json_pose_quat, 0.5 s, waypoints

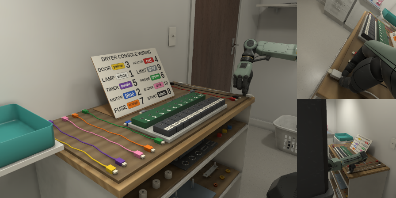R 272 -449 883, 1 9 -100, 100 -2 0, 0, tips 20 45 149, 22 68 150, 8 53 90, -13 48 80. Base. Camera 1565 -57 1267, -73 -60 -32, -63 77 0
{"arm": {"position": [0.272, -0.449, 0.883], "rotation": [0.030, -0.712, -0.701, -0.034], "gripper": 0.000, "thumb": [0.020, 0.045, 0.149], "index": [0.022, 0.068, 0.150], "middle": [0.008, 0.053, 0.090], "ring": [-0.013, 0.048, 0.080]}, "base": [0.000, 0.000, 0.000]}

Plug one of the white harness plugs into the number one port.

{"arm": {"position": [0.272, -0.402, 0.874], "rotation": [0.035, -0.717, -0.696, -0.035], "index": [0.022, 0.067, 0.150]}}
